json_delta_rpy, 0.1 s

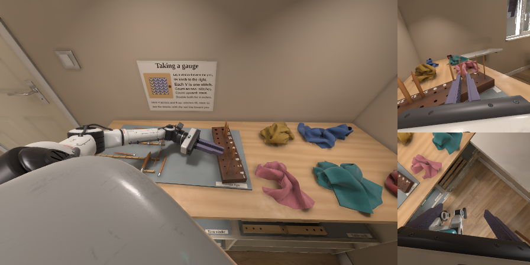R 274 -280 331, 15 4 -99, -29 -95 -8, 128. L 487 249 90, 39 -91 -13, -92 -39 -3, 16. Base. Head 42 41. Camera 132 57 545, 56 51 -66, 67 -74 0

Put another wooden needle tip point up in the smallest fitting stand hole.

{"left": {"position": {"x": -7.3, "y": 6.3, "z": 2.3}, "rotation": {"roll": 3.4, "pitch": 1.2, "yaw": -2.2}, "grip": 0.08}}
